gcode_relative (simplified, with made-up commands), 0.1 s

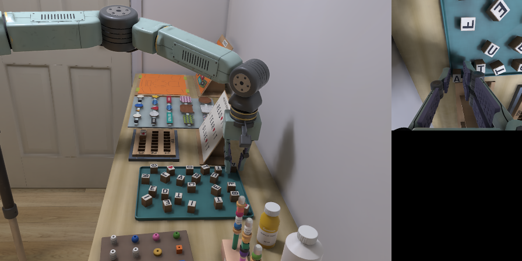R 844 197 36, -5 15 -99, -95 -30 0, 22. Base. Camera 942 -554 493, -24 86 -44, 95 30 6

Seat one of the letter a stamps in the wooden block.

G91 G1 X0.2 Y0.1 Z-1.4 A0.0 B0.0 C0.0 S9.0
